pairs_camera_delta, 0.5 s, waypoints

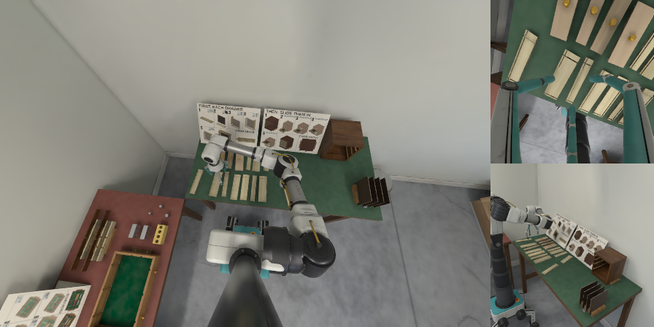R -163 75 1123, 0 42 91, 98 19 -9, 82, tips 0 -48 200, 41 24 200, -41 24 200. Base. Camera 1181, 0 -40 -92

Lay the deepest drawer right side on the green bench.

position x=-33 y=+26 z=+25 rotation rx=+1.3 ry=-0.4 rz=-0.7 grip=+1 thumb thumb_x=+0 thumb_y=+0 thumb_z=+0 index index_x=+0 index_y=+0 index_z=+0 middle middle_x=+0 middle_y=+0 middle_z=+0 | base forward=+0 left=+0 turn_left=+0.0
